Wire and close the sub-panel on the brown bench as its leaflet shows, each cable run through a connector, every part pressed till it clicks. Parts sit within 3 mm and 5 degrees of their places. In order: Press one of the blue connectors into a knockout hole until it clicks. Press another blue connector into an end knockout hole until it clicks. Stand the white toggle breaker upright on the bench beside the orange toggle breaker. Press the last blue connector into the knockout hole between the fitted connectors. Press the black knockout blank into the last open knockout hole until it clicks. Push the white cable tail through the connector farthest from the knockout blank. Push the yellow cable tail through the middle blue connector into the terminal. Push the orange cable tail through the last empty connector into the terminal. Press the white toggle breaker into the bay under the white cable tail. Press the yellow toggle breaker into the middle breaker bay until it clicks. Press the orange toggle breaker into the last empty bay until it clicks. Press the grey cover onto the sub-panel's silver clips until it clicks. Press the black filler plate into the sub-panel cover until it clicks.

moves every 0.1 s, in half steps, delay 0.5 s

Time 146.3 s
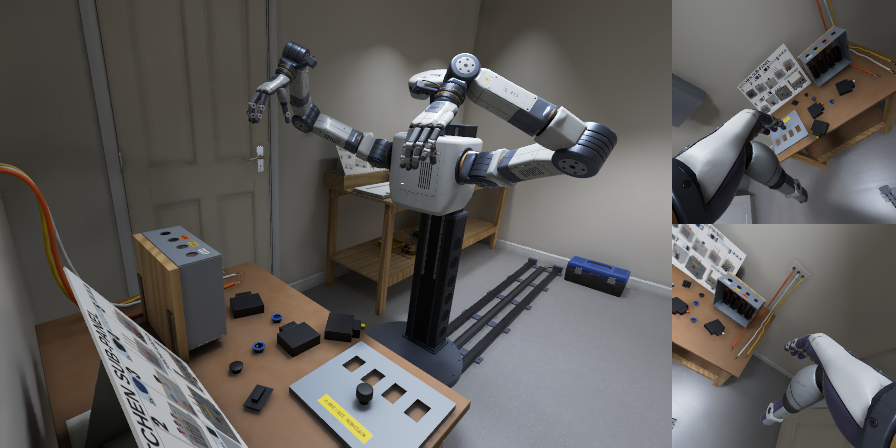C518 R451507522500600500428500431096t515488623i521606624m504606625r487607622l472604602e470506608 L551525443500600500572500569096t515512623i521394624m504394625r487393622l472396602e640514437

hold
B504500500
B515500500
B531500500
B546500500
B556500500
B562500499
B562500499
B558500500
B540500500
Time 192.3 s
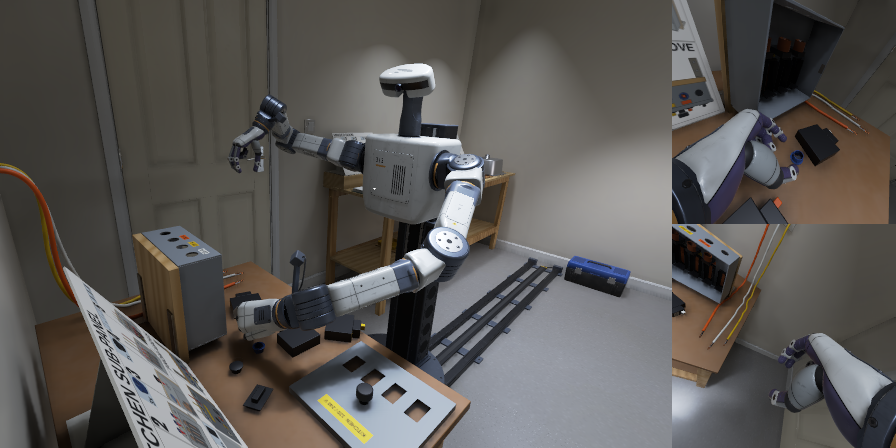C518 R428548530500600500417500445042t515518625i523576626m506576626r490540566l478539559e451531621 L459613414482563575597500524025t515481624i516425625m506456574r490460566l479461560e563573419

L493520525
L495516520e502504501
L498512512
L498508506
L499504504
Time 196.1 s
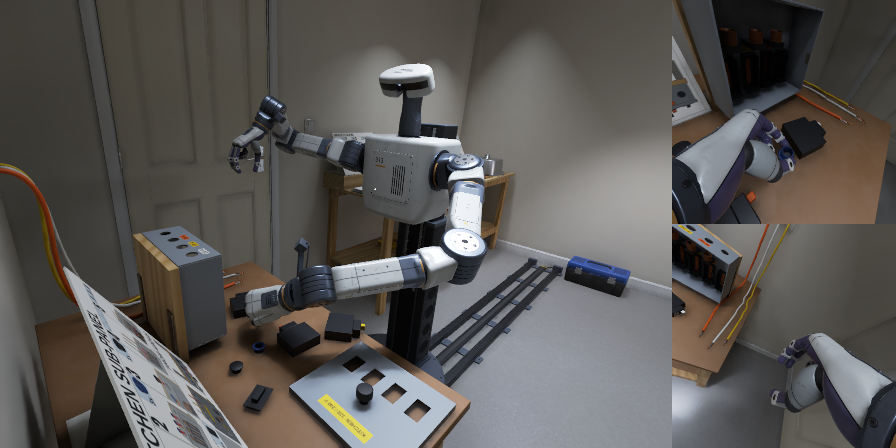C518 R428548529500600500417500445042t515518625i523576626m506576626r490540566l478539559e451531621 L463612424485577562597500524007t515469624i515437625m506456567r490459560l479459554e575568413

L499498510443500486500m500500499
L497500509443500486500t500494499r500499499
L497502508443500486500
L499502508443500486500e444474520
L500502511441500486500e440476525
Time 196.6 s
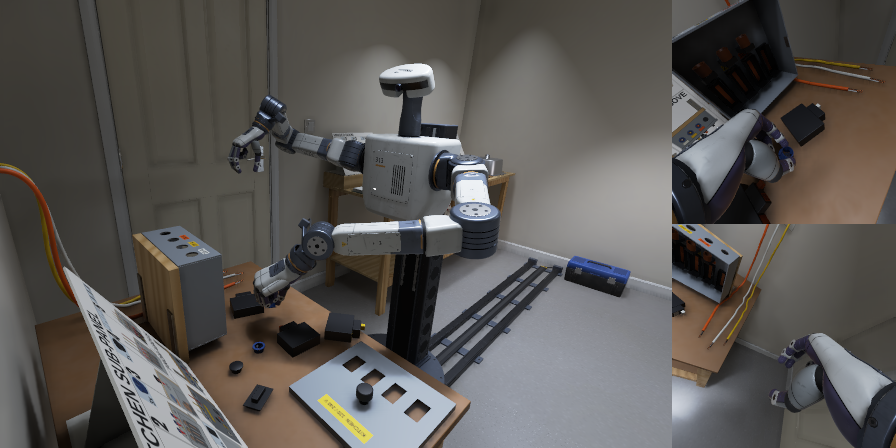C518 R428548530500600500416500445042t515518625i523576626m506576626r490540566l478539559e451531621 L466611426494597523597500523007t515469624i515437625m506456568r490459560l479459554e574554409

L502504511442500484500e436480530
L506506513444500484500e437488533
Re500502500 L511510517444500484500e439496536
L527516525443500486500e442502539
R500498500500498500500 L542524530449500488500
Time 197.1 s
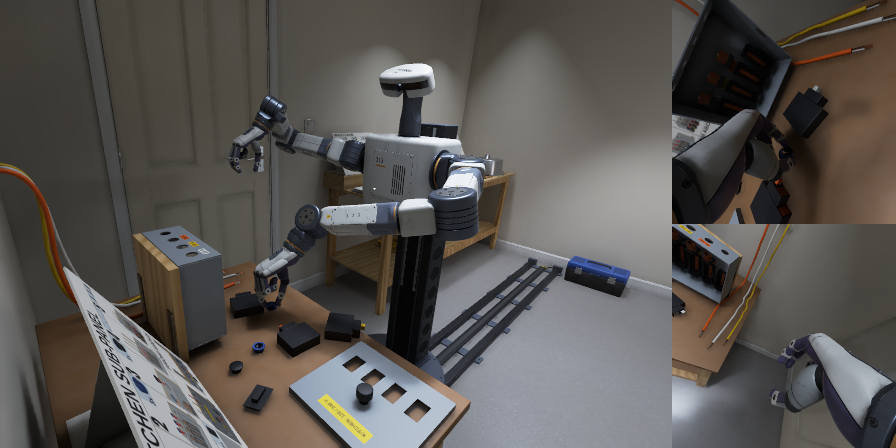C518 R428548530500600500417500445042t515518625i523576626m506576626r490540566l478539559e451531621 L466611426507595469597500524007t515468624i516436625m506456567r490458559l479460554e560545413

L536530523467500492500
L519532511485500495500
L506526502
L502520501t501496499i500504499
Lm500500501
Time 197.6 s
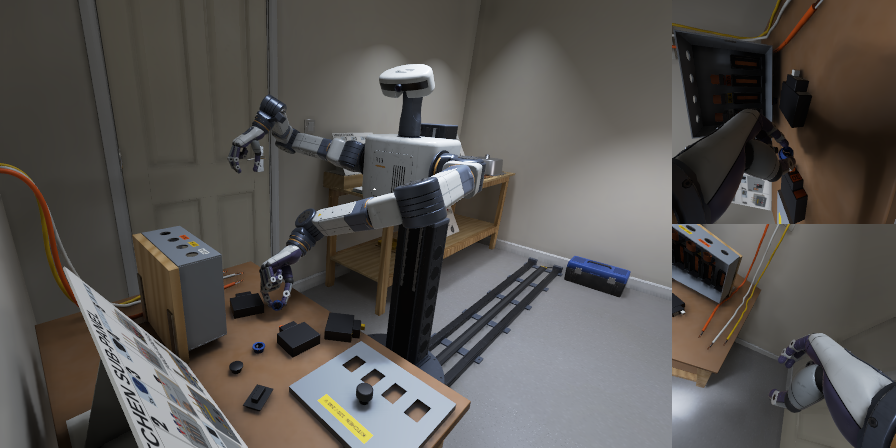C518 R428548530500600500417500445042t515518625i523576626m506576626r490540566l478539559e451531621 L472614430517568429597500523007t515468624i516436625m506456567r490458559l479460554e546544422

Lr500500501
Ll500500501
hold
hold
Lt500498499i500502499
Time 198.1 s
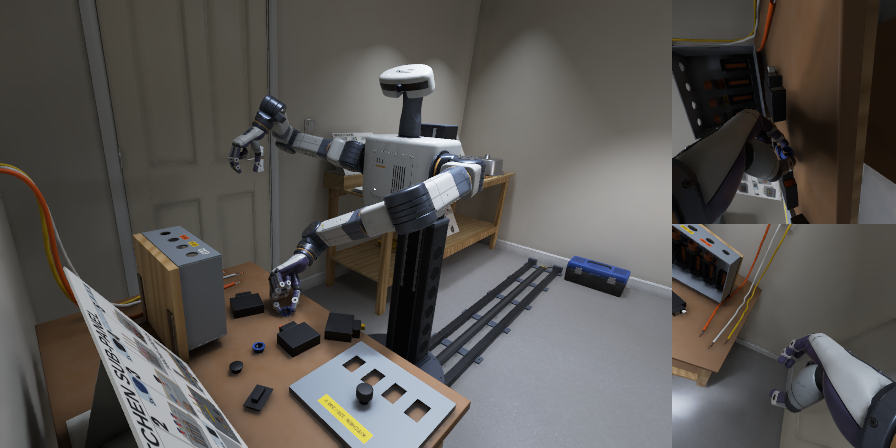C518 R428548530500600500417500444042t515518625i523576626m506576626r490540566l478539559e451531621 L474619431518563424597500523007t515468624i515436625m506456567r490458559l479460554e544548424

Lt499500500i500501500l500500499
Lt500502500i500498500
Lt500504500i500496500
Lt500511500i500489500m500500502r500501501l500500501
Lt500511500i500491500m500501503r500501503
Lt500507500m500500505r500502503l500500502
Lm500500504r500501503
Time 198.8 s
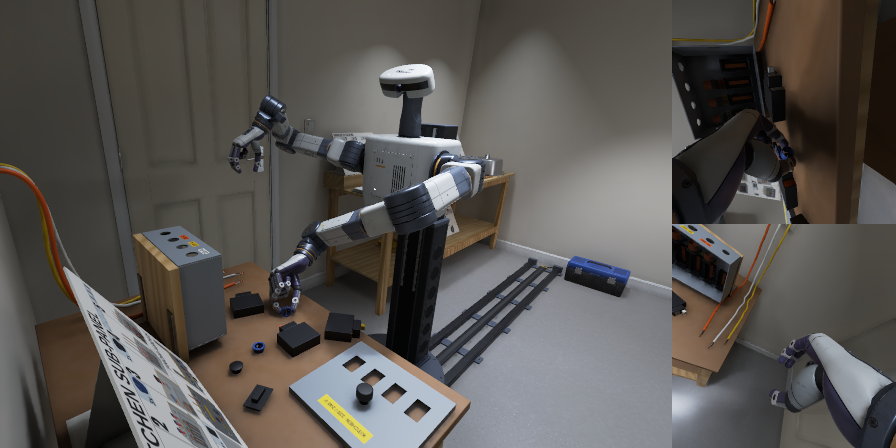C518 R428548530500600500417500444042t515518625i523576626m506576626r490540566l478539559e451531621 L474619431518563425597500523008t515469624i515436625m507456567r490458560l478459554e544548424

Lm500500503r500500502l500500502
Lr500500502
Ll500500502
Lr500500501
Ll501501502
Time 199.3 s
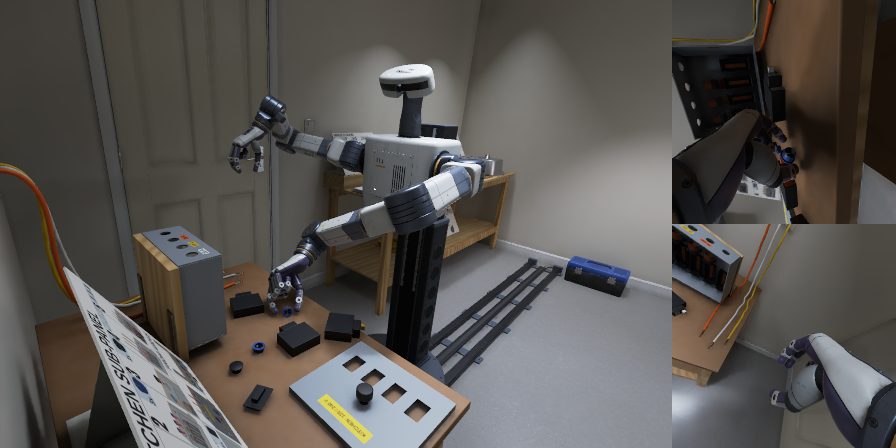C518 R428548530500600500417500444042t515518625i523576626m506576626r490540566l478539559e451531621 L474619431518563425597500523024t515480624i515426625m507457572r490460563l478460556e544548424

hold
hold
L500496500m500499501
hold
L500496500
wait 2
L501496496511498504500
L505494493523498506500
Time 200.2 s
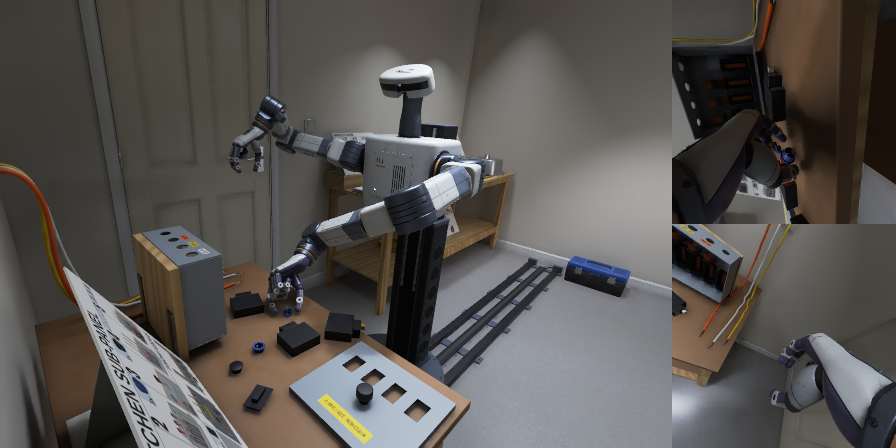C518 R428548530500600500417500444042t515518625i523576626m506576626r490540566l478539559e451531621 L474618431518563425597500523025t515481624i515425625m507457574r490460566l479461559e544548424

L506492489539498510500e549488464
L508492488547498512500
L507490487552498514500
L506494489555500513500
L501494490554500515500
L501498490552500514500
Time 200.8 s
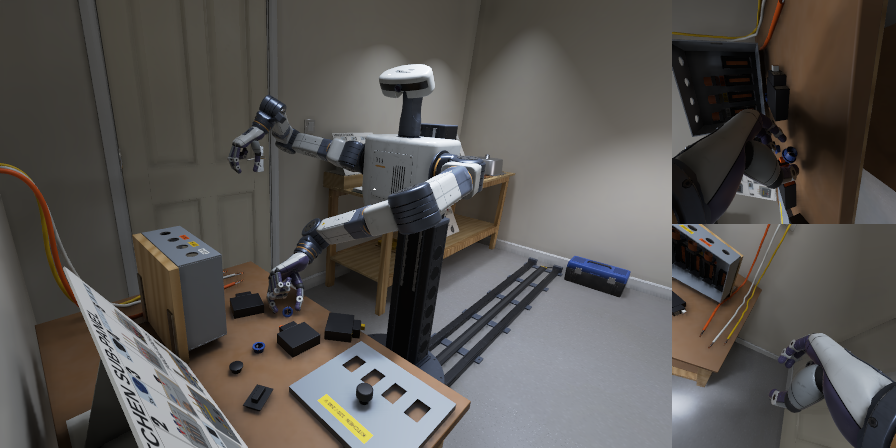C518 R428548530500600500417500444042t515518625i523576626m506576626r490540566l478539559e451531621 L475618431517571432597500524025t515481624i515425625m507456575r490460566l479461559e549546419

L503500491552500514500e563508478
L503498491552500514500
L503498491552500514500
L503502491554500515500
L502506488554500515500
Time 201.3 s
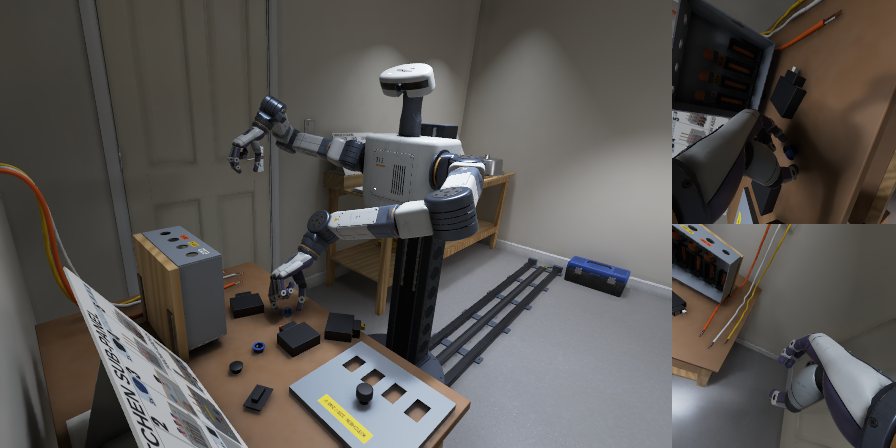C518 R428548530500600500417500444042t515518625i523576626m506576626r490540566l478539559e451531621 L475617430508595471597500525025t515481625i515425625m507456575r490460566l479461559e567548410

L502508488550500514500
L501508490541500510500
L502510494529500508500
L501506498515500505500
L500502500
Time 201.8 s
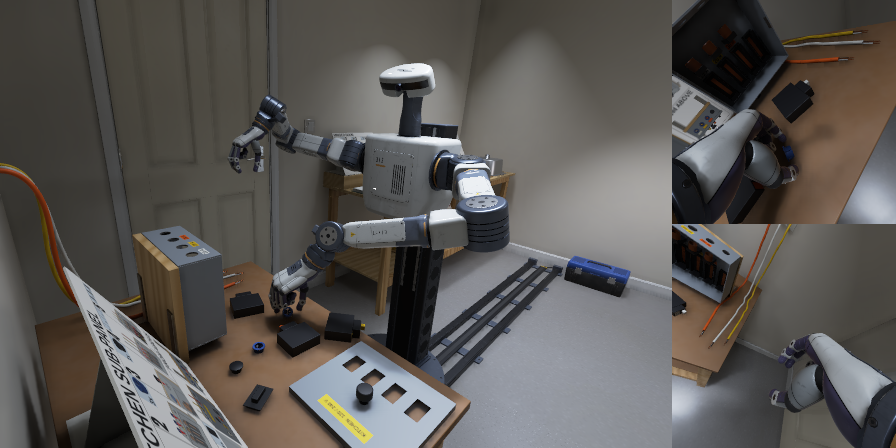C518 R428548530500600500417500444042t515518625i523576626m506576626r490540566l478539559e451531621 L476617429496598517597500525025t515481625i515425625m507456575r490460566l479461559e581551407

hold
hold
hold
hold
Lt500495500i500505500
